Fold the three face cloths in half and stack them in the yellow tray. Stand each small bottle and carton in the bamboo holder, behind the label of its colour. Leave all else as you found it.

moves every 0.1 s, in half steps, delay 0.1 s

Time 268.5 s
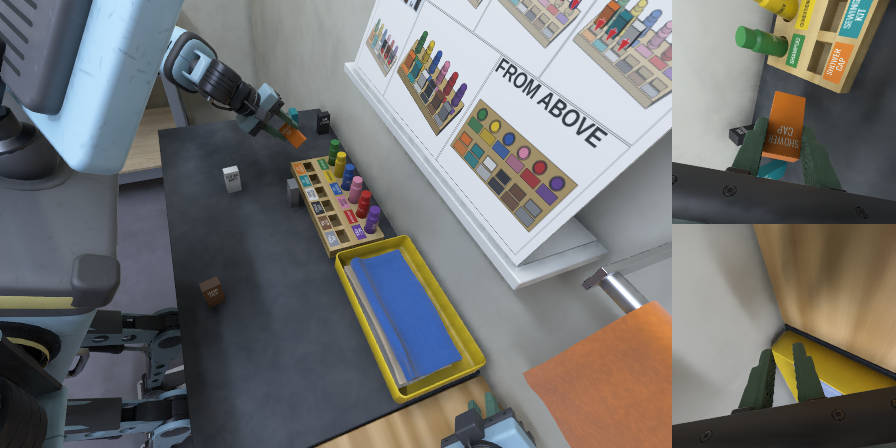C550 R569649285541562567433570476019e482606208 L483639442565571528433571477033e381594467

L505500489520526510500
L505500489521526509500
L506500490521524509500
L508500488520524510500
L506500487521526511500e514482497
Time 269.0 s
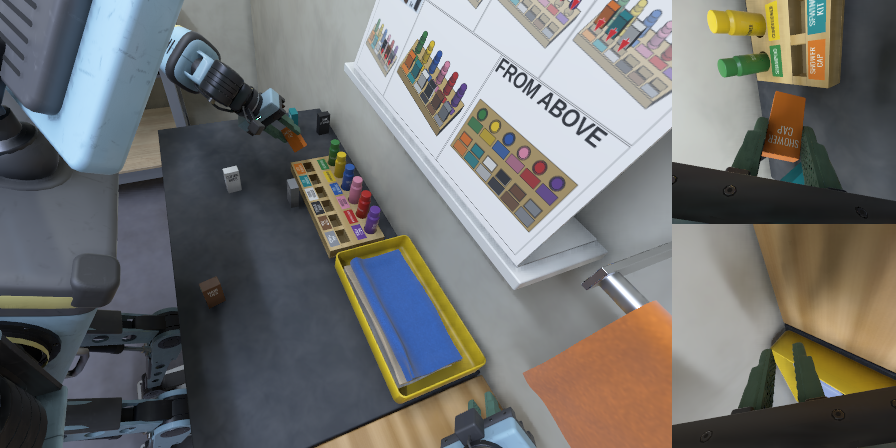C550 R569649285541562567433570476019e482606208 L484639439565572526424565508033e384592466

L505500489522526510500e511484498
L505498489521526509500
L505500489520526510500
L505500489521526511500
L506500487521526511500
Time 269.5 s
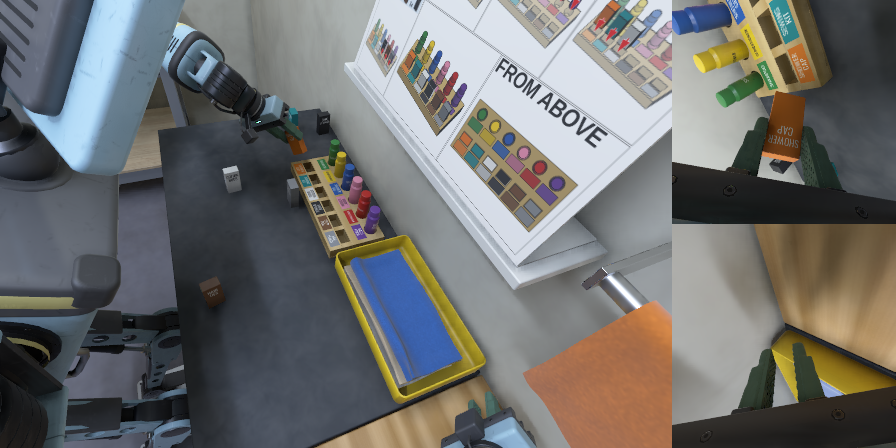C550 R569649285541562567433570476019e482606207 L486639436564573525424552539033e388589466

L506500487520526510500
L506500490520526510500
L509502489521526509500
L510502488521526509500
L512502489521526509500e519498496
